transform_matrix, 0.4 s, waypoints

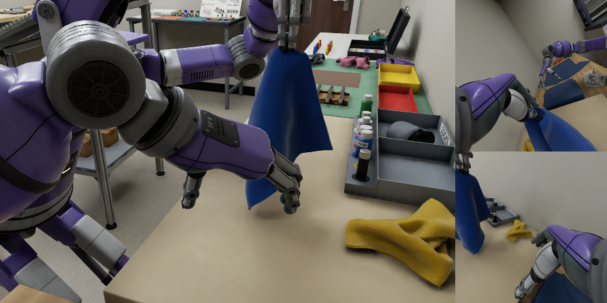R 513 -214 214, -7 34 -94, 90 42 9, 96, tips 15 -10 124, 21 104 125, 4 104 125, -13 105 122. L 500 96 336, 13 -40 -91, -27 86 -42, 0, tips 14 -38 125, 24 -51 126, 6 -51 126, -10 -43 55. Base. Camera 629 -566 455, -30 84 -45, 94 34 0
right matrix: -0.425 0.903 -0.066 0.513 0.840 0.421 0.342 -0.214 0.337 0.090 -0.937 0.214; gripper: 0.096; thumb: 0.015 -0.010 0.124; index: 0.021 0.104 0.125; middle: 0.004 0.104 0.125; ring: -0.013 0.105 0.122
left matrix: -0.954 -0.274 0.127 0.500 -0.301 0.864 -0.403 0.096 0.001 -0.422 -0.907 0.336; gripper: 0.000; thumb: 0.014 -0.038 0.125; index: 0.024 -0.051 0.126; middle: 0.006 -0.051 0.126; ring: -0.010 -0.043 0.055
base: 0.000 0.000 0.000

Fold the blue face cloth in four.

right matrix: -0.425 0.903 -0.067 0.513 0.840 0.421 0.343 -0.214 0.337 0.090 -0.937 0.213; thumb: 0.015 -0.010 0.123; middle: 0.004 0.105 0.125
left matrix: -0.995 -0.094 0.044 0.494 -0.104 0.901 -0.421 0.099 0.000 -0.424 -0.906 0.338; thumb: 0.019 -0.069 0.110; index: 0.019 -0.036 0.119; middle: 0.005 -0.035 0.117; ring: -0.010 -0.042 0.056
